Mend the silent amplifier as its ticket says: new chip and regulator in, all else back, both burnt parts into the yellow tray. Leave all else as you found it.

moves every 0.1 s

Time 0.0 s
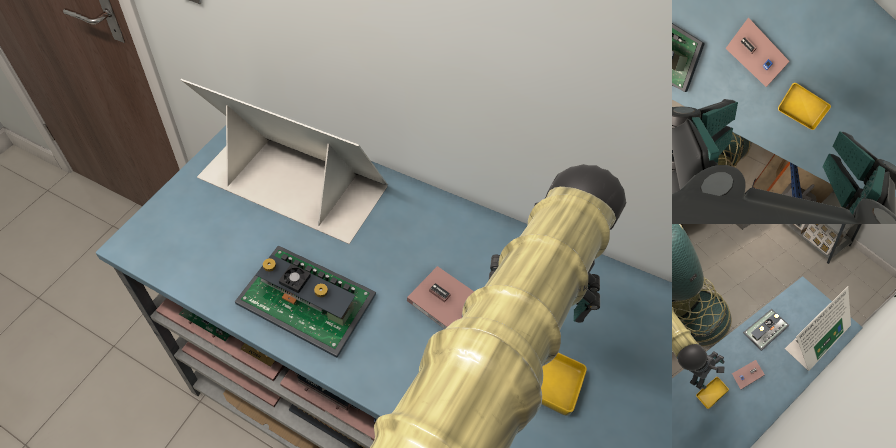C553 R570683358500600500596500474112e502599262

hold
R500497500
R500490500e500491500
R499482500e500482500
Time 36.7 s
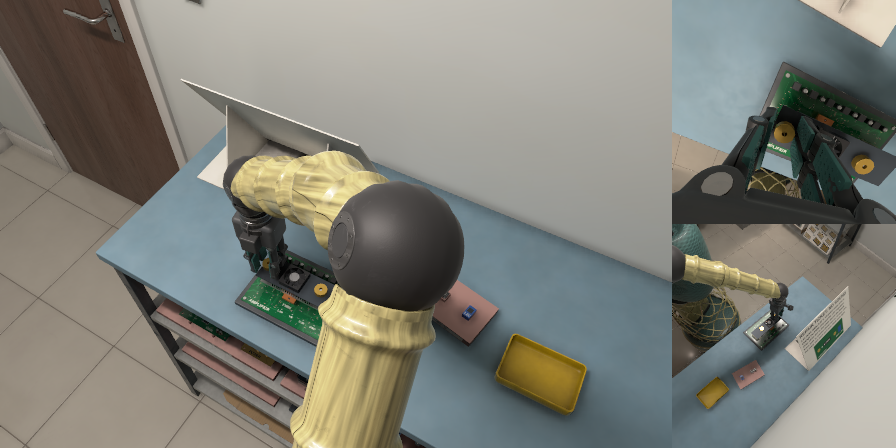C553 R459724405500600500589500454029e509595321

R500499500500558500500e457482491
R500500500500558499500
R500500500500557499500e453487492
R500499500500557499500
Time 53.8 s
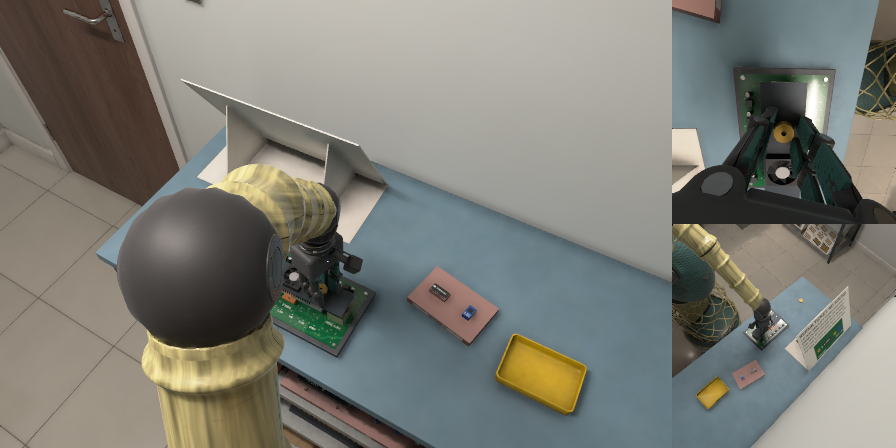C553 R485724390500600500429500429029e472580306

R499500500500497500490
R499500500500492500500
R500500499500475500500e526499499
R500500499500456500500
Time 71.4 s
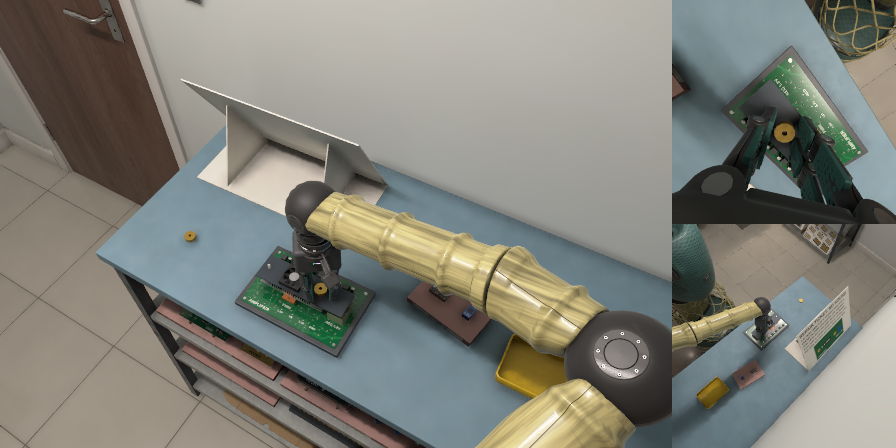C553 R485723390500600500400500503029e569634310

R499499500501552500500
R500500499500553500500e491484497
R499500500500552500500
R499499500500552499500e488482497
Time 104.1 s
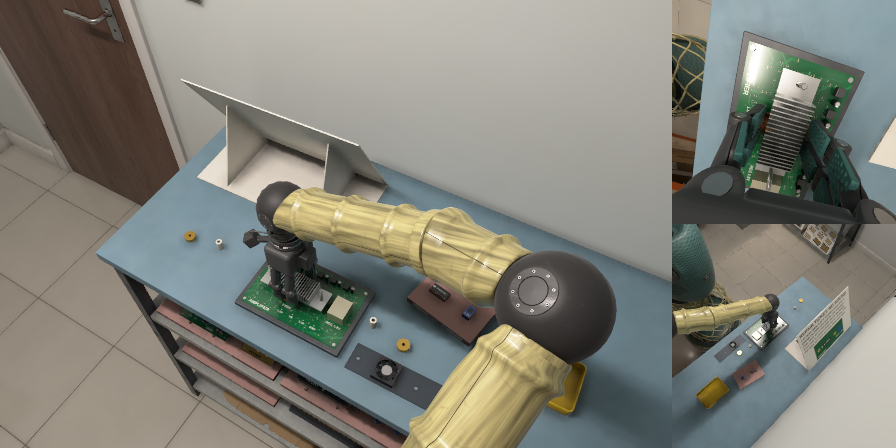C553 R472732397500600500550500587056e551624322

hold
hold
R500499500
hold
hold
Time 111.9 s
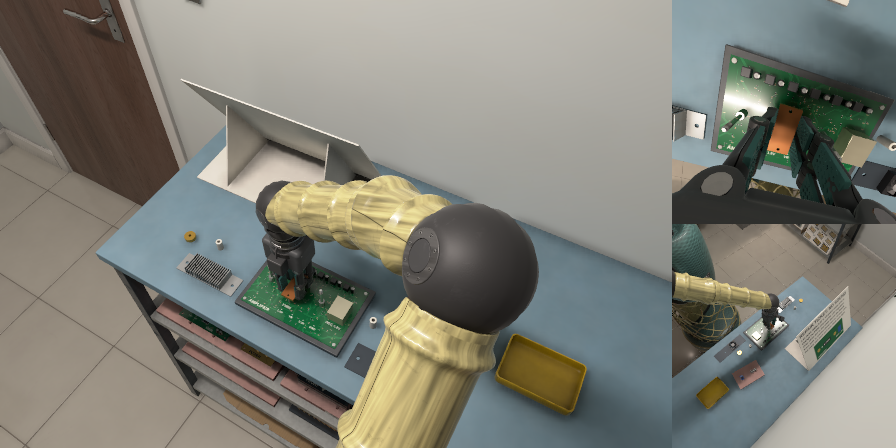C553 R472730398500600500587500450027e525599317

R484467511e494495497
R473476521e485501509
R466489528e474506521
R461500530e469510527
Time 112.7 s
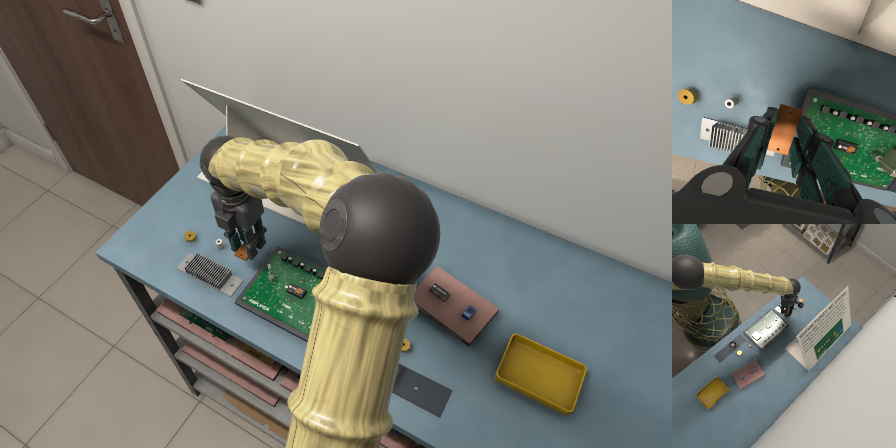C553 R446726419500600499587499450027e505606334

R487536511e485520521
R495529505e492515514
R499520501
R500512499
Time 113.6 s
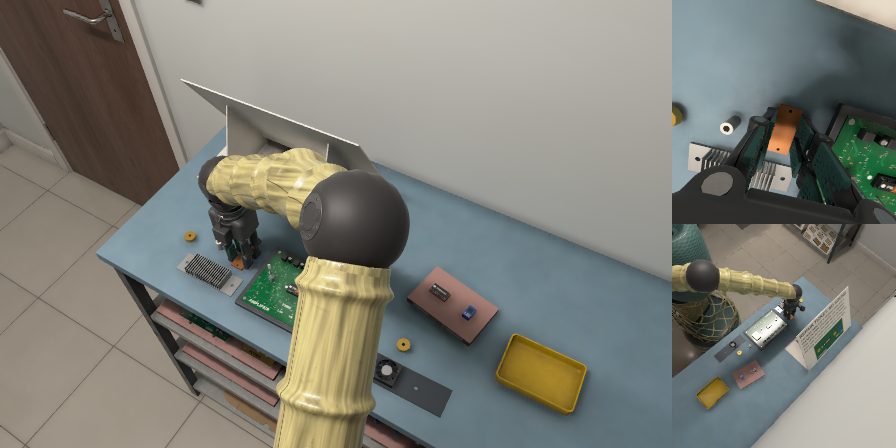C553 R443740422500600500587500450027e500613341

hold
hold
hold
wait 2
R500488499500496500500
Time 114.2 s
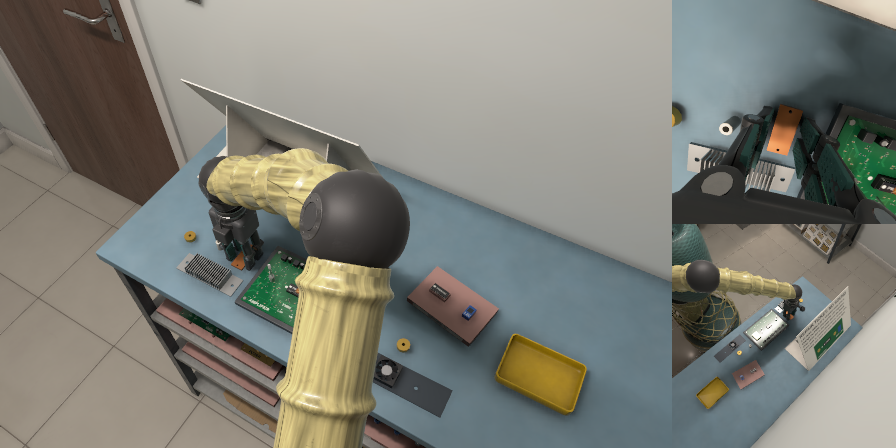C553 R443741422500600500587500450037e500614341

R501475498500490500487
R504466496500480500500e521493489
R509465493499470500500e530496489
R514471489499466500500e534499488
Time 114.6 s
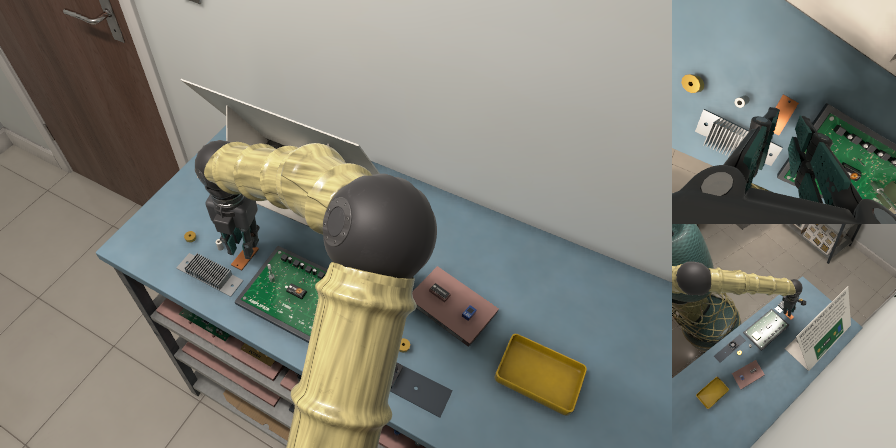C553 R444729420500600501596500471024e508611337

R518478486500464500500e537501487
R520484483500464500500e538504487
R522489483499465500500e537506488
R523494482499465500500e537509488
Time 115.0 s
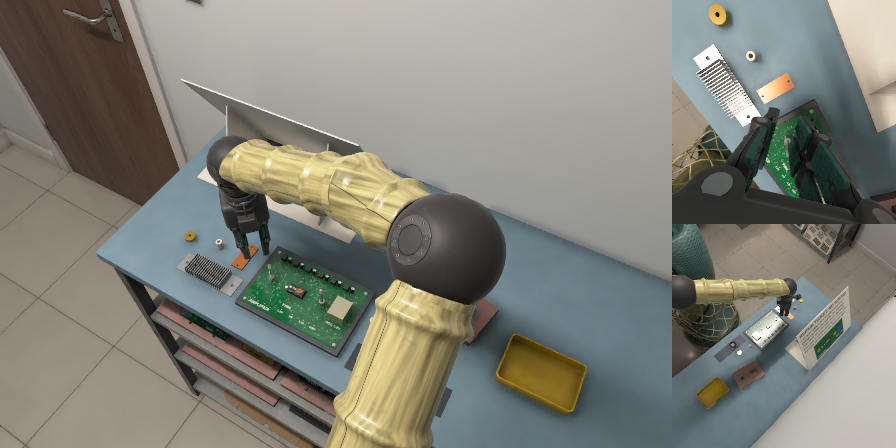C553 R453720413500600501595500530024e525612330

R524497481499465500500e537510487
R526498480499465500500e538511486
R527499479499466500500e538512484
R527501479500471500500e535511483
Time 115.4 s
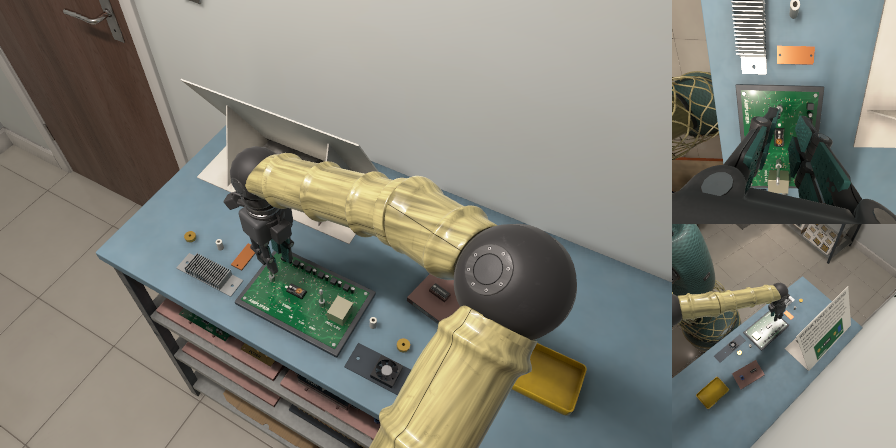C553 R464719404500600500567500575024e542616323

R524502480500478500500e530509483
R516503486499488499500e519506489
R508505493
hold
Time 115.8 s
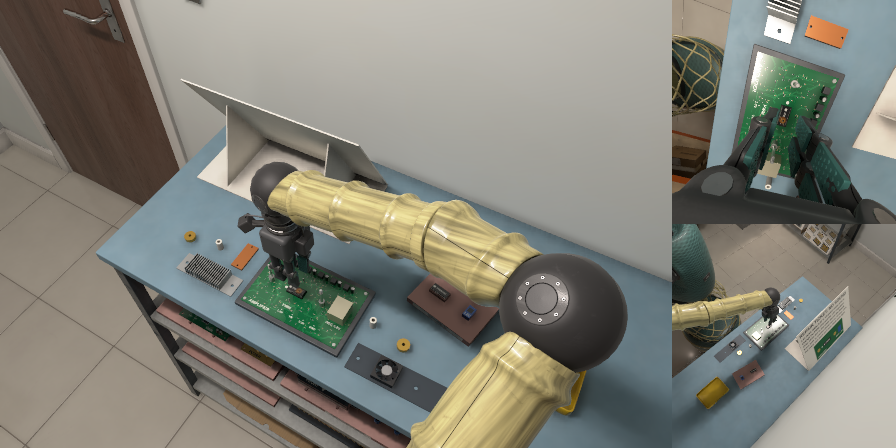C553 R472721398500600500550500587024e550619318

R500501499
hold
hold
hold
hold
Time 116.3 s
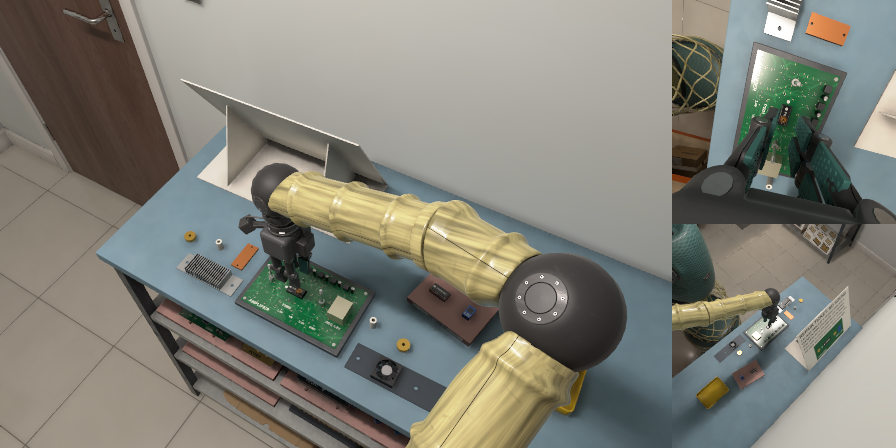C553 R472721397501600500550500587024e550619318

hold
R500509500
R500518501
R500525501
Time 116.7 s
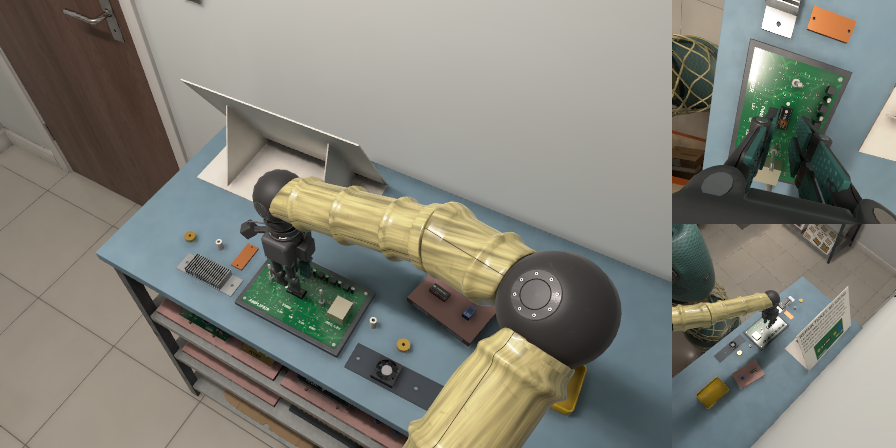C553 R472726398501600499550500587024e550620319

R500525500501500501500
R500521499e502510507
R500516500e502509506
R500510501e500505504
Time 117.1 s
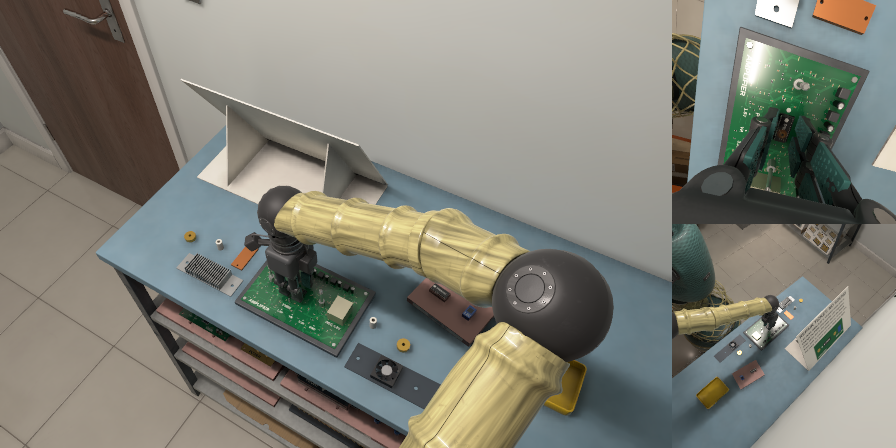C553 R472735398500600500550500587024e550624322

R499505500e499502502
Re499501501
hold
R500500500500500500475
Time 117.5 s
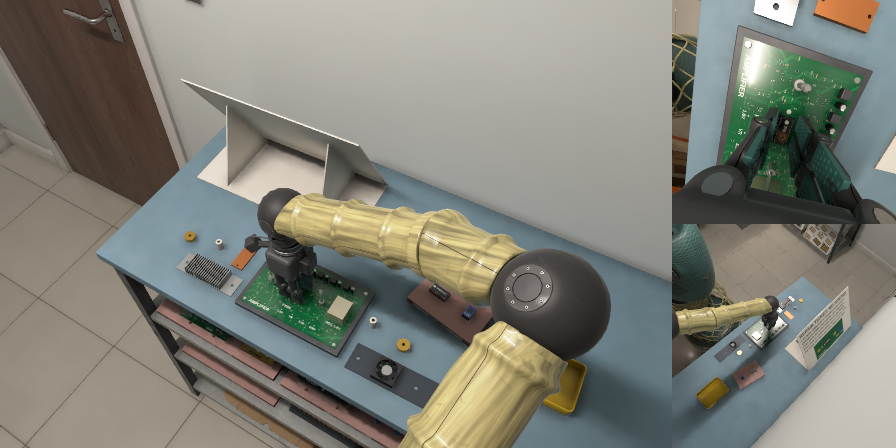C553 R472736398500600500550500587024e550624323

hold
hold
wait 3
R500499500
R500497500
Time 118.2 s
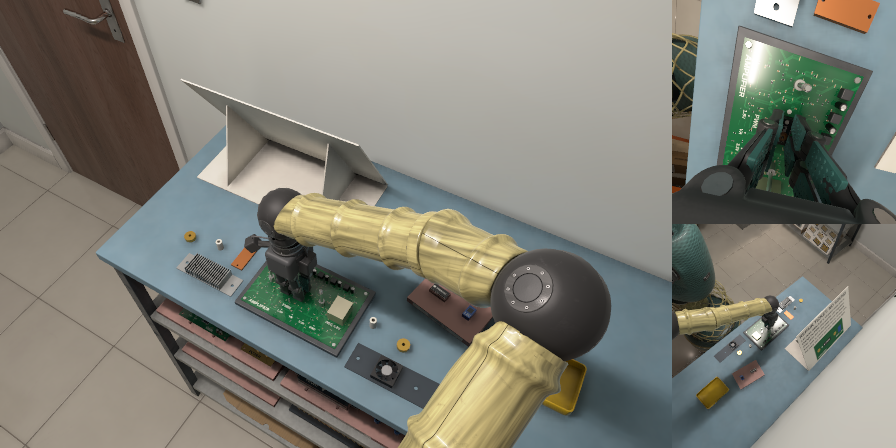C553 R472736397500600500550500586013e550624323

R500494500
R500494500
R500495500
R500495500
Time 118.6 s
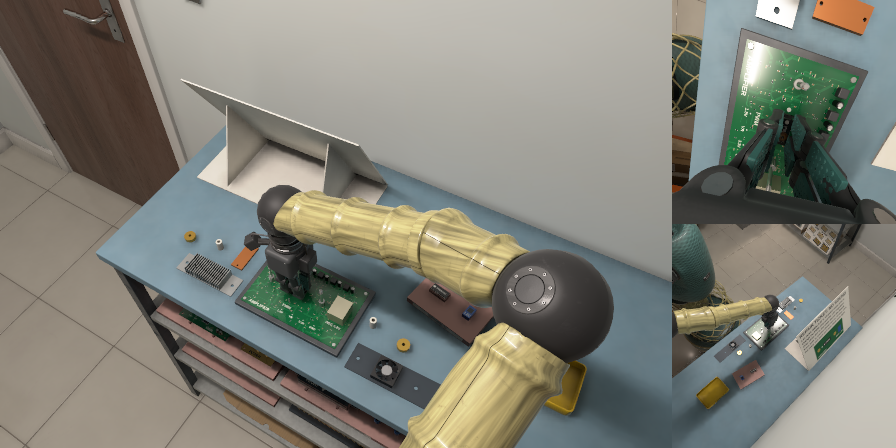C553 R472733397500600500550500587013e550623322

hold
R499498500
hold
hold
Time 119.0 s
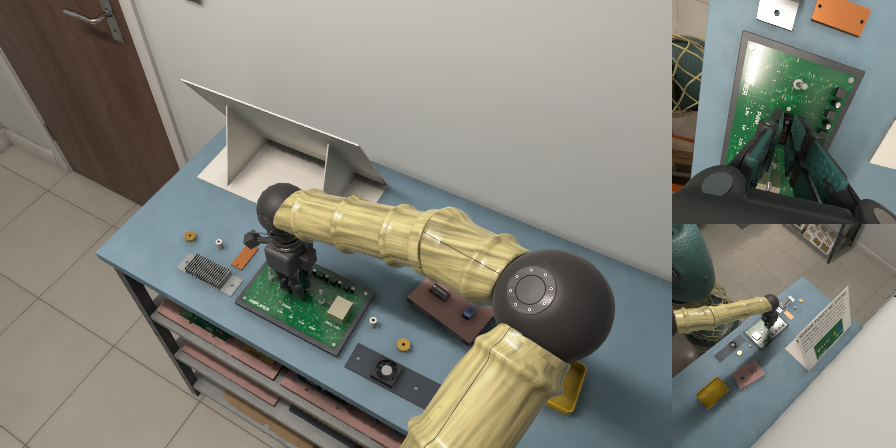C553 R472732397500600500550500587013e550623322

R501489500500503500500
R503477499500507500500e502490490
R511469495500513500500e507487481
R523469491500519499500e512484473
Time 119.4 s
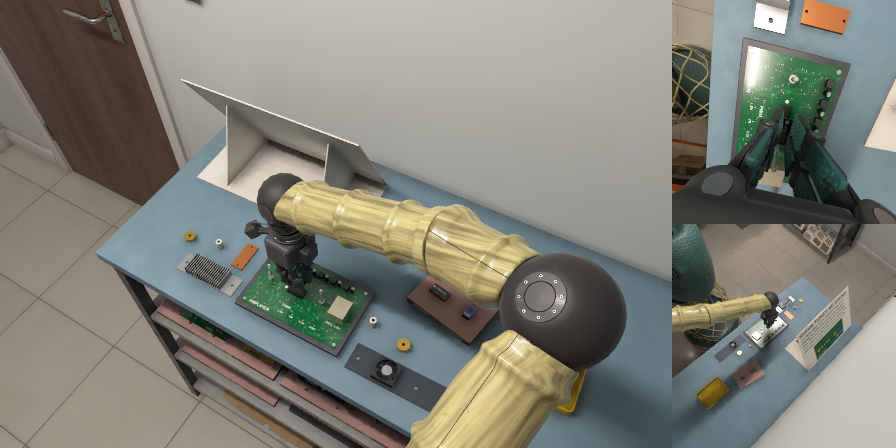C553 R474724397500600501559500581013e551619317

R536479487500526500500e518487467
R544491484499531500500e522490465
R548499482499535500500e522493465
R549503483500538499500e519493466
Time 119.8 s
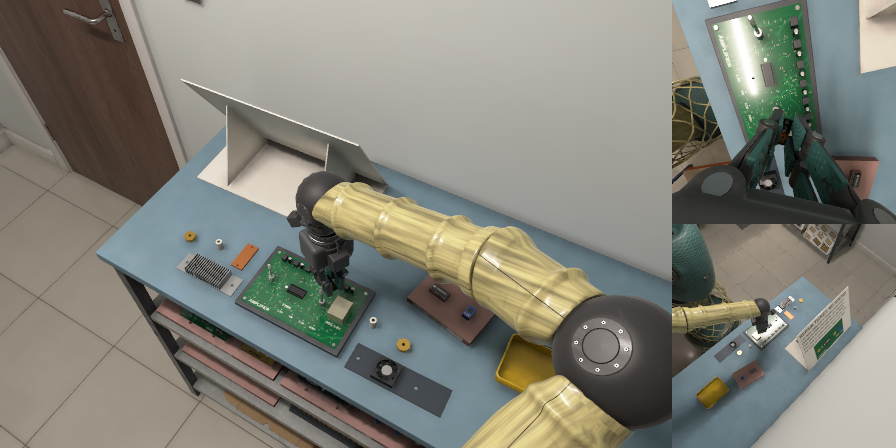C553 R492719390499600500589500546013e560615301

R548505483500540499500e516493467
R548505482499542499500e514493467
R549504482499543499500e512492467
R549504482500544499500e510492467
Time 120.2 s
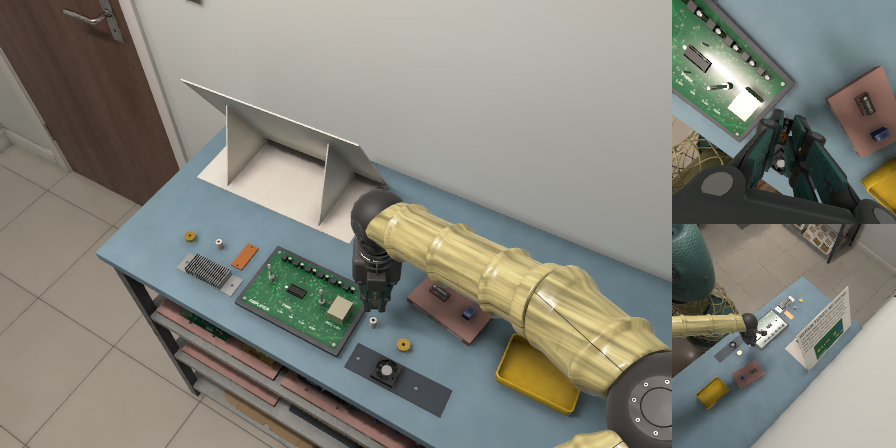C553 R514721382500600500599500486013e567612286

R548504483500545499500e508492469
R548505483500546499500e506492471
R548505483500545499500e503492472
R549505483500544499500e502492473
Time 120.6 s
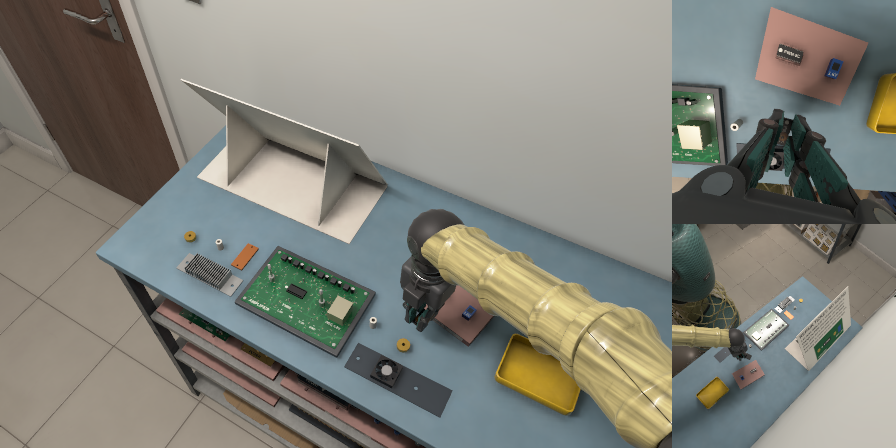C553 R535723373499600500568501426013e570609272

R549504483500542499500e501492476
R549504483499541499500e499491478
R549504483499538499500e499493480
R549504483500535499500e499494481
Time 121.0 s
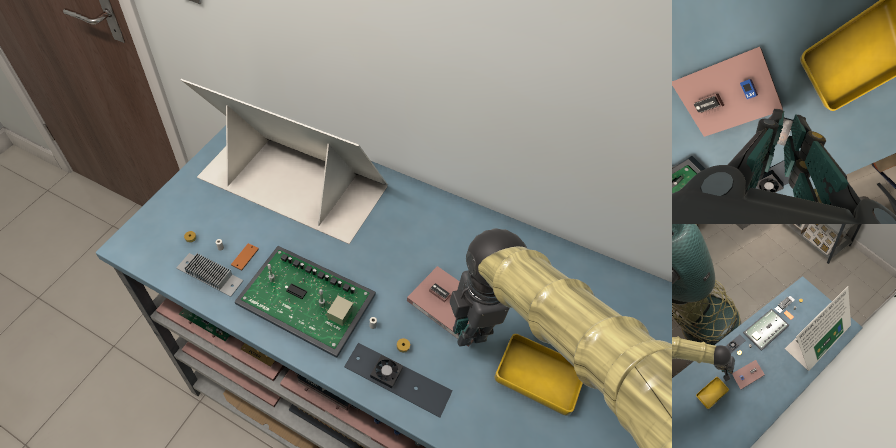C553 R556725365499600500513500401013e571607262

R548505483500532499500e500495483
R547506483499528499500e501498486
R540506486499521499500e501500490
R531507489500514499500e502501493
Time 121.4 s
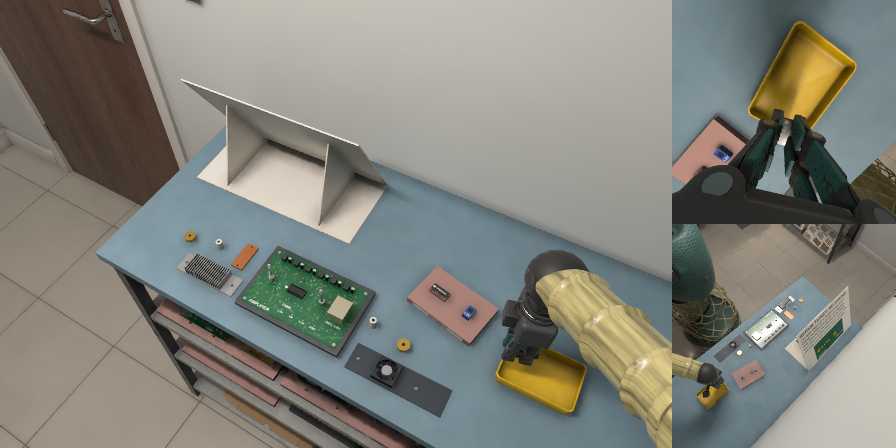C553 R574728358499600500475500403013e572607255

R519506493500507499500e502501497
R509505497
R503503499
hold
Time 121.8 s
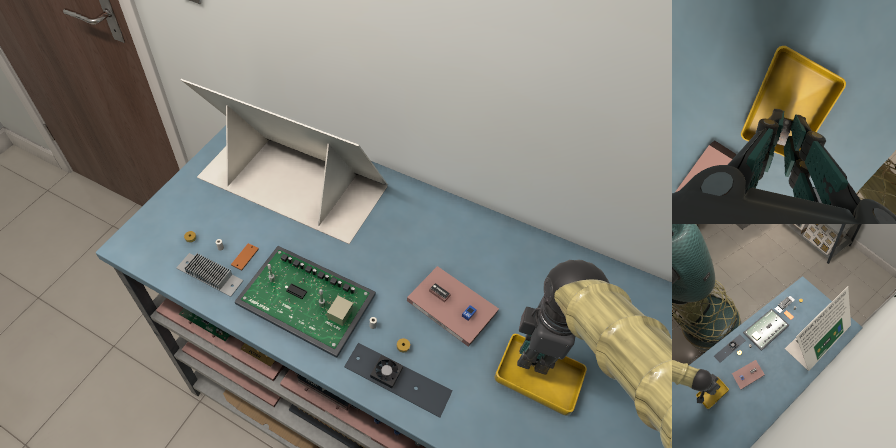C553 R581730356500600500466500406013e573607254

hold
hold
R497508502
R495517503
